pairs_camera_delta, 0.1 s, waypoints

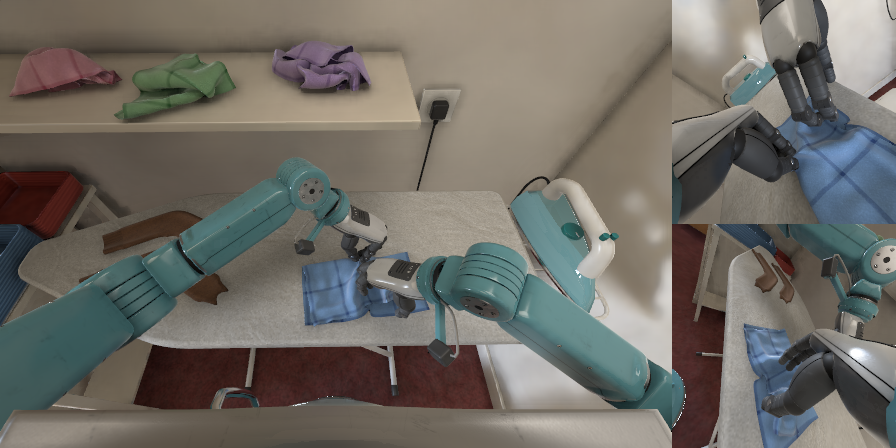R 83 134 529, 0 58 81, -77 -51 37, 55, tips 15 12 125, 22 82 126, 4 82 126. L 55 65 604, 0 62 79, -100 5 -3, 0, tips 16 -33 124, 21 -47 124, 5 -44 124. Base. Head 0 54. Camera 1457, 0 -58 -81

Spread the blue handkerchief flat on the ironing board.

R: position x=+4 y=+2 z=-2 rotation rx=-0.2 ry=-7.4 rz=-10.5 grip=+1 thumb thumb_x=+0 thumb_y=+0 thumb_z=+0 index index_x=+1 index_y=+1 index_z=+0 middle middle_x=+0 middle_y=+0 middle_z=-1 | L: position x=+0 y=+0 z=+1 rotation rx=+0.3 ry=+0.0 rz=+0.0 thumb thumb_x=+3 thumb_y=-30 thumb_z=-13 index index_x=-2 index_y=+19 index_z=-10 middle middle_x=+0 middle_y=+8 middle_z=-5 | base forward=+0 left=+0 turn_left=+0.0 | head pan=+0.5 tilt=-0.2
